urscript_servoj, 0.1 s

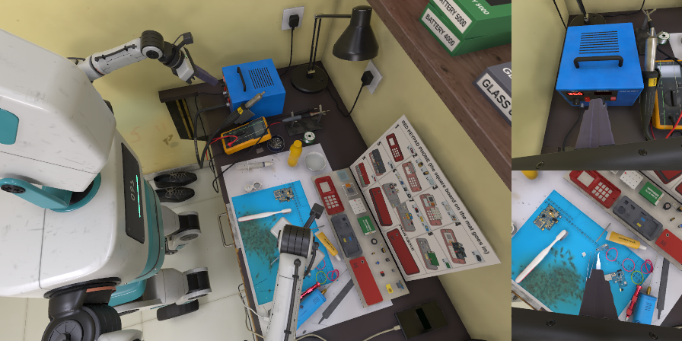R joints 92 44 -92 106 83 -76 32, 503 -152 120, 22 13 -97, 51 -86 0, 0. L joints 134 122 -119 133 66 -75 22, 384 483 160, 62 9 -78, 15 -99 1, 0. Torso joints 304. Base. Camera 333 -268 898, 13 43 -89, 97 -26 2
servoj([1.6063, 0.7632, -1.6072, 1.8477, 1.4504, -1.3315, 0.5660]) # right
rq_move(255) # right
servoj([2.3319, 2.1307, -2.0805, 2.3204, 1.1452, -1.3176, 0.3904]) # left
rq_move(255) # left
set_torso([0.304])
set_base([0.000, 0.000, 0.0000])

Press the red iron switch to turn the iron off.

servoj([1.6057, 0.7628, -1.6082, 1.8482, 1.4486, -1.3312, 0.5672]) # right
rq_move(254) # right
servoj([2.3307, 2.1783, -2.0972, 2.3238, 1.1054, -1.2823, 0.3611]) # left
